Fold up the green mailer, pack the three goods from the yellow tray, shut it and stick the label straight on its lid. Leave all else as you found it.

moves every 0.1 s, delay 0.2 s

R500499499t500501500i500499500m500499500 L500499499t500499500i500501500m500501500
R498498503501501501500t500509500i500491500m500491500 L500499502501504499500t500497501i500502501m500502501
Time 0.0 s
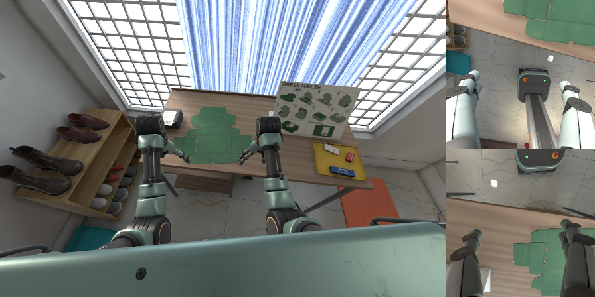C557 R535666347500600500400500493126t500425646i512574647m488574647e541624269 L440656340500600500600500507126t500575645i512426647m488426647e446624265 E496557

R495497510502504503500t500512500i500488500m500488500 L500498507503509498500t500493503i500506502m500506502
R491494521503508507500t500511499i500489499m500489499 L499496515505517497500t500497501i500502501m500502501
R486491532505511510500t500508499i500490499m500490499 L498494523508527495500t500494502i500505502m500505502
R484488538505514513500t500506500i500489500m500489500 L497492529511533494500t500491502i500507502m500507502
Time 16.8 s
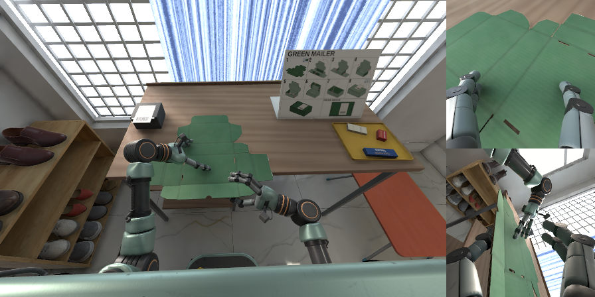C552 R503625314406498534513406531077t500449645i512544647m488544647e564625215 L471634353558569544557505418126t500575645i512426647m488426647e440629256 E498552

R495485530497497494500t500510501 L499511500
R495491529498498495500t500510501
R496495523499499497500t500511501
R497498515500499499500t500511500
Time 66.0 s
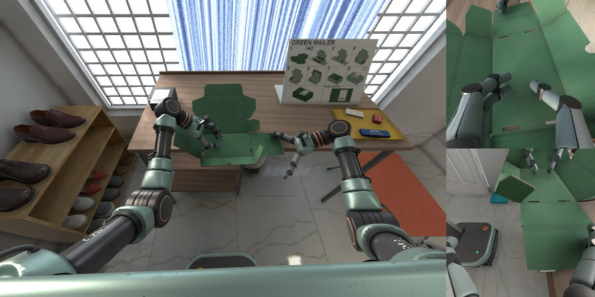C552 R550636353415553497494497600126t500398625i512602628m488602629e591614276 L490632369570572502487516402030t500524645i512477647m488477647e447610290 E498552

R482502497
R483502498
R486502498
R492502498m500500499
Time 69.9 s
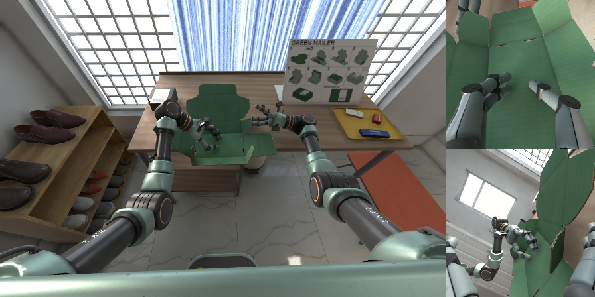C552 R523613388402490518501585553126t500398625i512602628m488601629e570604300 L490633368570572502487516402029t500523645i512477647m488478646e447611290 E498552

R485501489503496497500
R492501485506493495500 L500509498m500502500
R497503483509491494500 Lt500508502
R501504484511488493500
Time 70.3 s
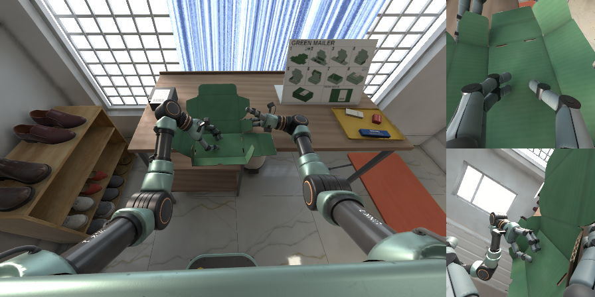C552 R515613385401492513501583556126t500398625i512602628m488601629e566606299 L491633368570571502487516402029t500523645i512477647m488478646e448611290 E498552

R503505486512486492500
R504505487513484491500 Lm500501500
R504506487514484491500
R505507487515485492500
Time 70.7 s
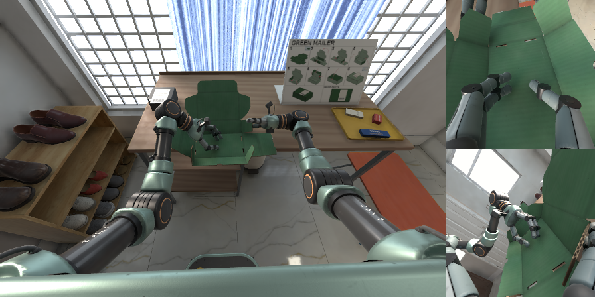C552 R516616378400502494498572569126t500398625i512602628m488602629e566603302 L490633368570571502487516402029t500524645i512477647m488478646e447611290 E498552

R506510487517485493500 Lt500508502
R508513487519486495500
R509514487522487497500 Lm500499500
R508517488524490499500
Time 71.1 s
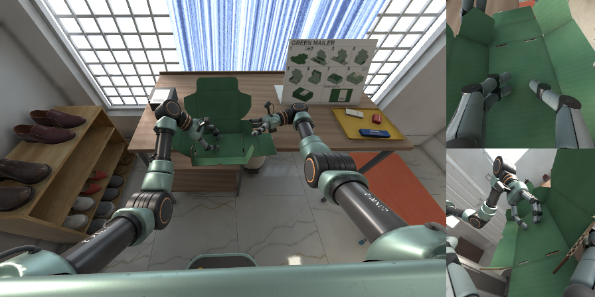C552 R519620372405517475488554583126t500398625i512603628m488601629e565593309 L490633368570572502487516402029t500524645i512477647m488478646e447611290 E498552

R506518490525493500500i500499501
R503519491525497500500
R499519493525500499500 Lt500509502
R496517495522504499500 Lm500499501
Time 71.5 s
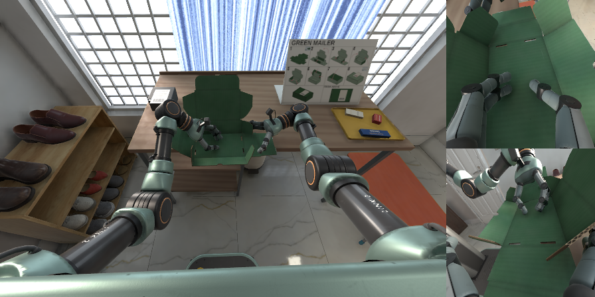C552 R522628368409529471477522595126t500398625i512604628m488601629e566595308 L490633368570571502487516402029t500523645i512477647m488478646e447611290 E498552

R494514496518506498500i500497502
R494509497512506498500
R495505498507504499500i500496503 Lm500498501
R497503499503502500500 Lt500509502
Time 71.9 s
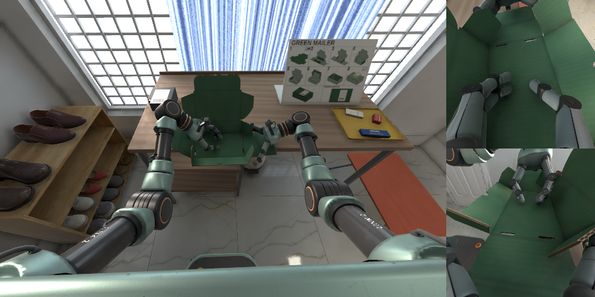C552 R520635366408538487483492598126t500398625i512603628m488601629e567609296 L490633368570572502487516402030t500524645i512477647m488478646e447611290 E498552

hold
hold
R498500499t500501501m500499501 Lm500497501
R496500499499501500500t500509508i500499500m500489506
R494500499499503500500t500512510i500499500m500487508
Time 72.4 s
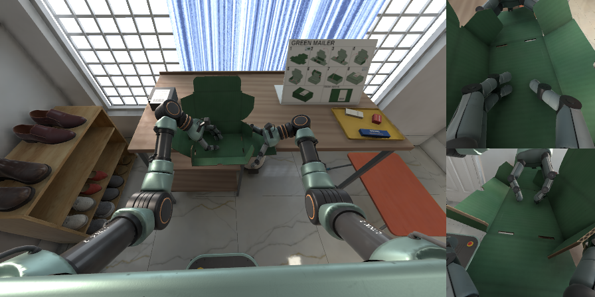C552 R520636366408539492486487598126t500398625i512602628m488601629e568612292 L490633368570572502487516402030t500524645i512477647m488478646e447611290 E498552

R492500499498506500500t500512510i500501500m500487508
R490499499498507500500t500512509i500501499m500488508 Lm500496501
R490496500496506500500t500512508m500488508 Lt500508502
R492492501493505502500t500513508m500501499
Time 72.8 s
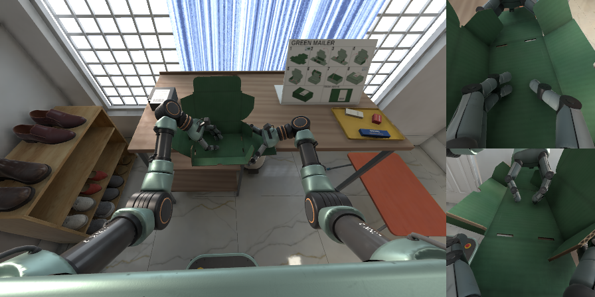C552 R518636367408539497492487599126t500408635i512603628m488590636e567614289 L490633368570572502487516402030t500524645i512477647m488478646e447611290 E498552

R495490502492502504500t500503501i500497502m500496502
R497488504492500504500t500508503i500495504m500491504 Lm500497501
R499488506494499504500t500513505i500491507m500484507
R501489506496499505500t500516506i500490507m500484507 Lt500507502
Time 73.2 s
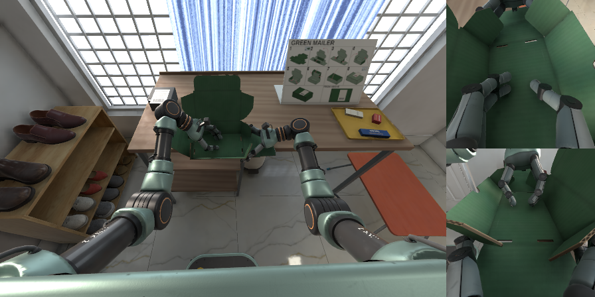C552 R516635367407537501499494600126t500418642i512601629m488588638e567616287 L490633368570572502487516402032t500525645i512477647m488476647e447611290 E498552

R501491504497499504500m500484507 Lm500499501
R500493502498499502500t500512504i500495503m500485506 Lt500506503
Ri500493504m500485506
R499496501t500512504i500490505m500482507 Lt500506502m500500501
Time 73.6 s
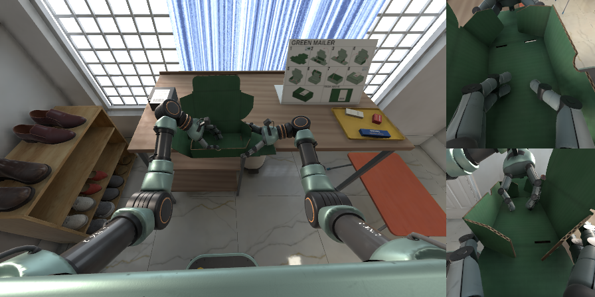C552 R517632368405532498498500600126t500427645i512592636m488581642e567613290 L490633368570572502487516402032t500524645i512477647m488475647e447611290 E498552

Rt500512504i500491504m500482507 L500511497m500501500
Rt500513504i500493503m500482507 Lm500502500
Rt500514504m500482506
Rm500482506 Lm500503500
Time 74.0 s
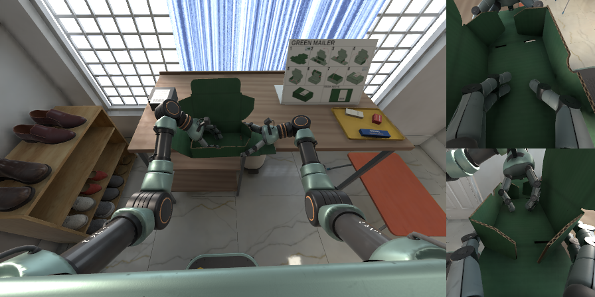C552 R517632369405531498497499600126t500428646i512584640m488578643e567613291 L490633368570572502487516402031t500524645i512477647m488475647e447611290 E498552

Rt500515504i500497501m500481507
Ri500496501m500480507 Lm500504499
L500510497t500510502i500497500m500501499
R498498500t500517504i500495502m500477507 L500505497t500511502
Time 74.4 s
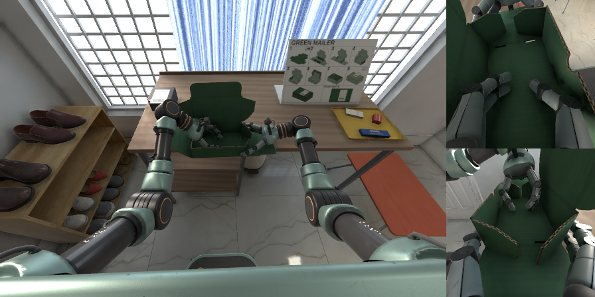C552 R517632369405531497497499600126t500430647i512581641m488578644e568613291 L490633368570572502487516402031t500523645i512477647m488475647e447611290 E498552

R498500500t500519504i500491505m500472507 L500498497
Rt500522502 L500485497t500512502
L499471499500500500500m500499500
L498459502
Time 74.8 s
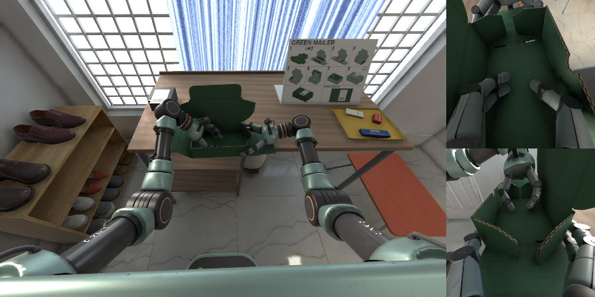C552 R517632368405531497497499600126t500430647i512578642m488577645e567613290 L490633367569572502487515402035t500527646i512474647m488475646e447611289 E498552

Rt500520503i500495502m500480505 L498454506t500500499
Rt500518504i500497502m500482505 L498460513t500494499
R500501499500500500500t500515503i500498501m500483505 L497467520t500493499
Rt500519503i500493503m500475506 L497477525
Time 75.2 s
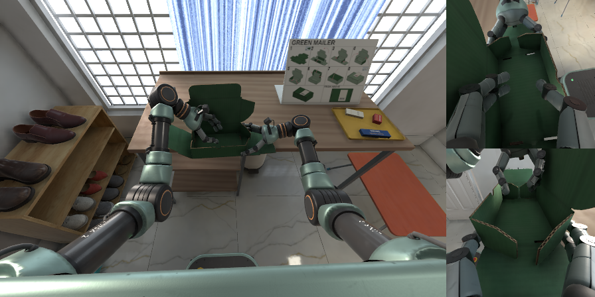C552 R517632369405531497497500600126t500430645i512577643m488576645e567613291 L490617369569572502487515402044t500535647i512474647m488475646e448606294 E498552

Rt500521504i500488505m500473507 L498485527
L499492521m500498500
Rt500522504i500486506 L499495513t500499500
Ri500485506m500474507 L498497500501500499500
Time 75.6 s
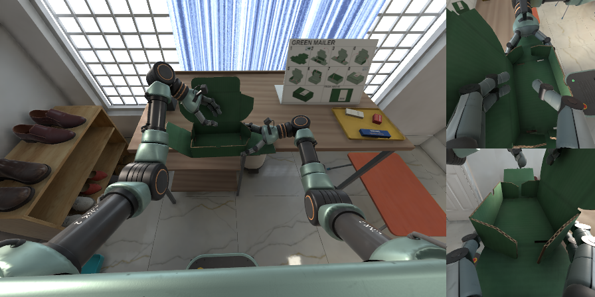C552 R517632369405531497497501600126t500430645i512582642m488578644e567613290 L489607379569572501487515402037t500528646i512474647m488475646e446595304 E498552

Ri500484506 L497499487501500497500m500497501
L494501472501500494500m500496501
L491503461502501493500
L484504456507501493500
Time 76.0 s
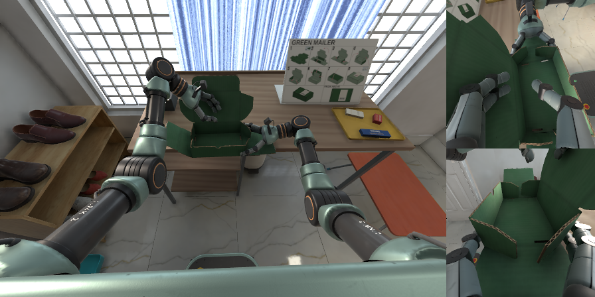C552 R517632369405531498498501600126t500429645i512582642m488577644e567613290 L489606380571571502487516402036t500527646i512474647m488475646e444594305 E498552

Ri500490504m500474506 L476506453511502494500
L469509451516503495500m500501500
L465511454519504495500
R499499499t500516503i500495502m500483505 L462515455521504495500
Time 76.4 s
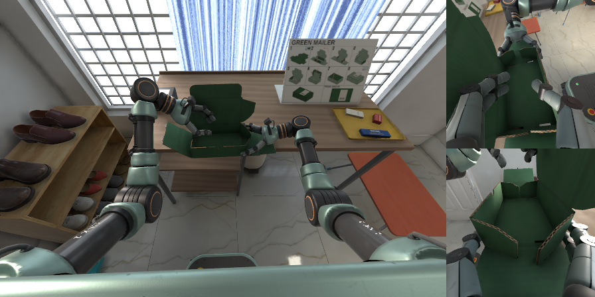C552 R517632368405531497497500600126t500430645i512577643m488576644e567613290 L482607363577563508488527404037t500527646i512474647m488472647e438611290 E498552

Rt500512503i500498502m500486505 L461518458522504496500
Rt500509502i500500501m500487504 L460522461524504496500
Rt500511502i500498501m500482505 L460524466525505495500
Rt500518504i500492503m500477506 L462527475525505494500
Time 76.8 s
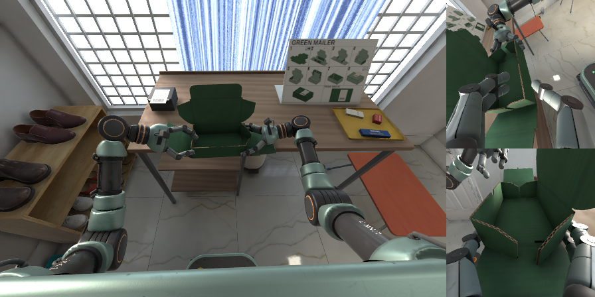C552 R517632369405531497497500600126t500430645i512578643m488577644e568613291 L467613345581554523486555418037t500527646i512474647m488473647e414623264 E498552

Rt500522504i500489504m500474507 L464529484525504494500
Rt500523504 L467529495525504494500
L471526505525504494500
Rm500475506 L477522515524504494500
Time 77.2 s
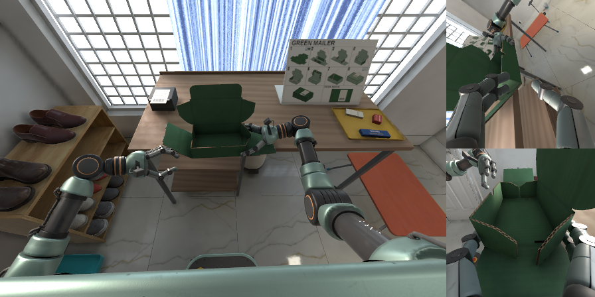C552 R517632369405531497497500600126t500430645i512578644m488576644e568612291 L450625335587536534487582444037t500527646i512474647m488473647e387613237 E498552

L483516524523503495500
L489507531522503495500
L495500535519503495500
L499495530515503496500
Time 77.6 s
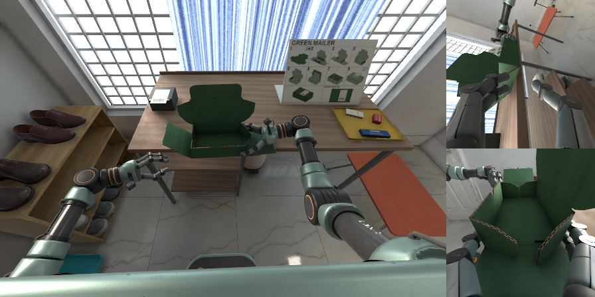C552 R517632369405531497497500600126t500430645i512577644m488576644e568612291 L440634341591515538494597476037t500527646i512474647m488473647e391616240 E498552

L501494522510502498500
L501495511505501499500
L500497503
hold
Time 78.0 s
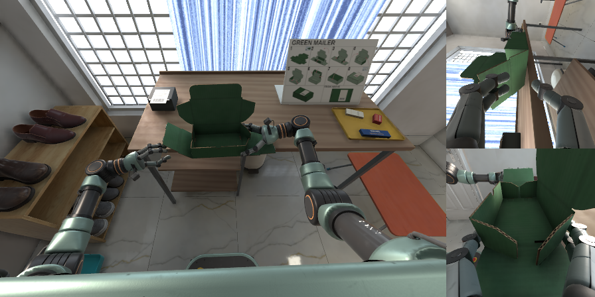C552 R517632369405531497497500600126t500430645i512577644m488576644e568612291 L438633353593501536500600499037t500527646i512474647m488473647e399619255 E498552

hold
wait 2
R501499498
R502498498 L501499499
hold
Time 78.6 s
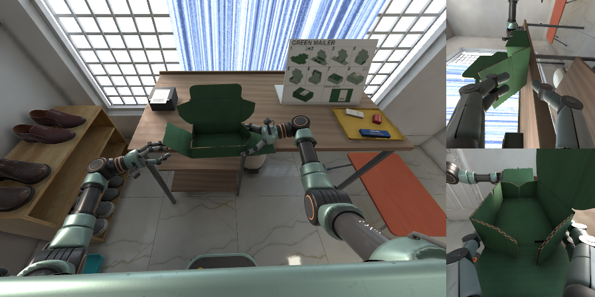C552 R517632369405531497497500600126t500430645i512577644m488576644e568613291 L438632355593500536500600500037t500527646i512474647m488473647e399619256 E498552

hold
hold
Rt500521504i500493503m500480506 L503495499500499500500
R500499498501500500500t500519503i500495502m500482505 L507489500
R500500498502500500500t500517504m500483505 L513482502500498500500
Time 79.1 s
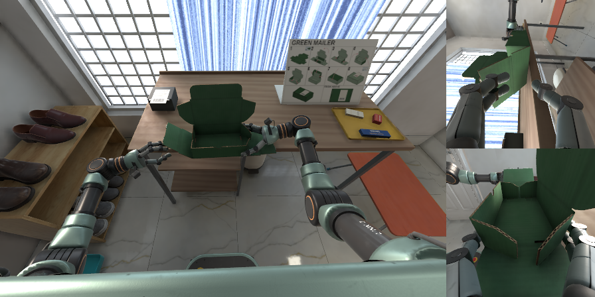C552 R518632368405531497497501600126t500430645i512577644m488576644e568613291 L439632355593500536500600500037t500527646i512474647m488473647e399619256 E498552

R500500498502500500500t500516503i500496502m500484505 L518477506
R501500499502500500500t500514503 L523476510
R501500499502500500500i500496502m500484505 L525478514
Rt500513503 L527481516500499502500
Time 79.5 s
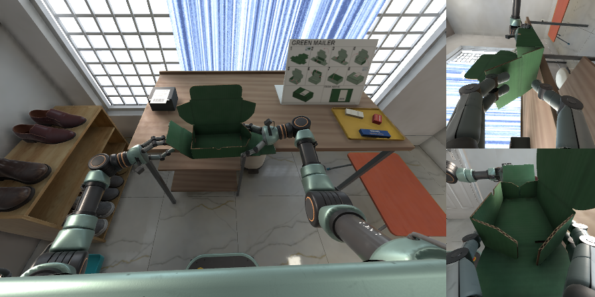C552 R518632368405531497497498600126t500430645i512579643m488577644e568613290 L445625357592500538500600500037t500527646i512474647m488473647e400620255 E498552

L527484515500499503500
Rt500513503m500483505 L522488510500500503500
L514493506500500503500i500499500
L507496502
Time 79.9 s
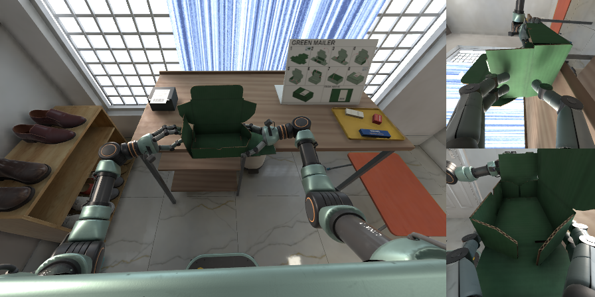C552 R518632368405531498497497600126t500430645i512579643m488577644e568613290 L456618363592503539497600500037t500527646i512474647m488473647e407622260 E498552

Rt500513503m500484505
Li500499500
hold
hold
Li500498500
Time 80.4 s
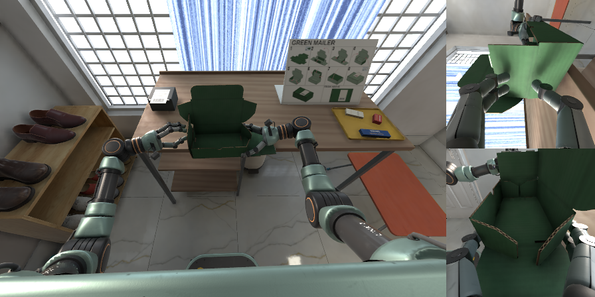C552 R518632368405531498497497600126t500430645i512579643m488577644e568613289 L458616364592505539495600500036t500527646i512475646m488473647e410622262 E498552

R499499499
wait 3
L503499500500501504500
L506499501499503510500
L510499502498504517500i500499501
L513501503498505523500
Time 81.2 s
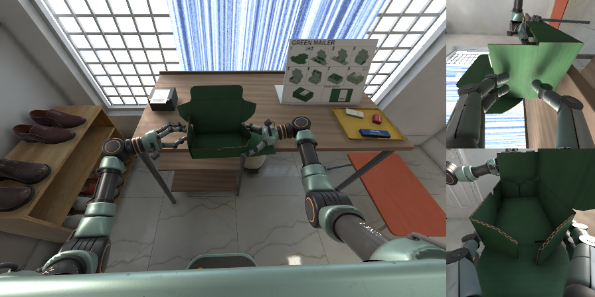C552 R518632368405531498497497600126t500430645i512579643m488577644e568613290 L458617364592507538493600499037t500527646i512474646m488473647e410622263 E498552

L514506503497504526500
L513511502497502528500
L512515501498501529500i500503500
L512517500498500529500i500505500
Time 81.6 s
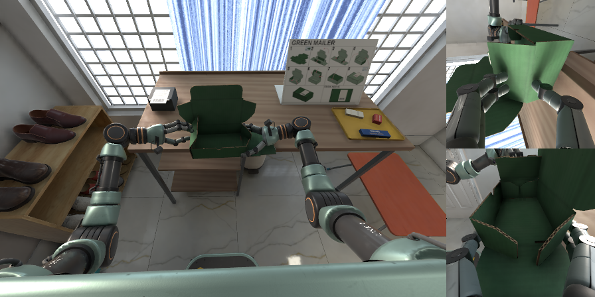C552 R518633368405531498497497600126t500430645i512579643m488577644e568613290 L463618365588535532464593498038t500527646i512471647m488473647e415620270 E498552

L510515500497500528500i500507499
L508514500496501528500t500501500i500507499
L508516500494503526500i500506499
L507516500492504522500i500505499
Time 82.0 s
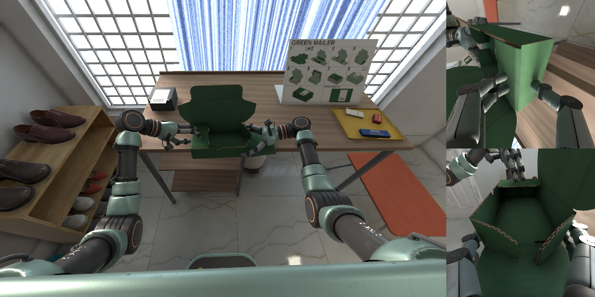C552 R518633368405531498497497600126t500430645i512579643m488577644e568613290 L467625366566569530429570496036t500525645i512471647m488474647e429620277 E498552

L504512499493503516500t500501500m500501499
L502508498495502511500i500504500
L501505498
L500503499499501502500
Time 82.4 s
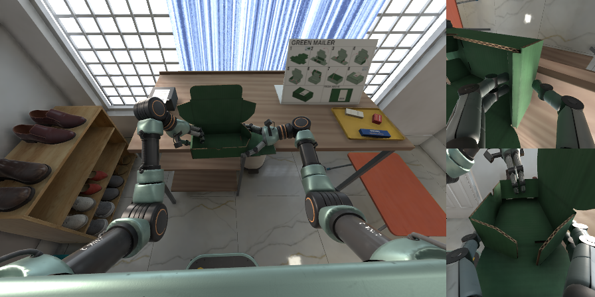C552 R517633368405531498497497600126t500430645i512579643m488577644e568613289 L468630366542588521411544495036t500527645i512475646m488474647e445616284 E498552

Li500501501
Lm500499501
Lm500503500
L501502500499501504500i500499500m500504500
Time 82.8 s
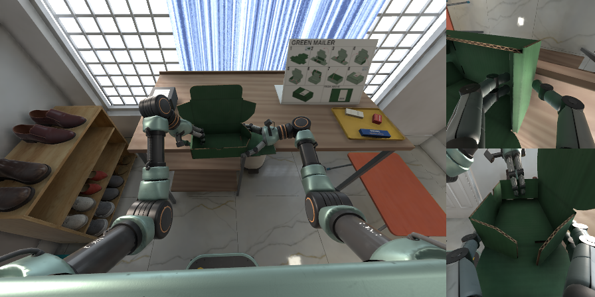C552 R517632368405531498497497600126t500430645i512579643m488577644e568613289 L468631366538591518408539495036t500528645i512476646m488475646e447615285 E498552

L501503501499502507500m500505500
L500503501500502506500t500496499i500504499m500502499
R499498499 L498502500500501502500t500486496i500511497m500508498
L497501499500500495500t500479493i500517495m500513496
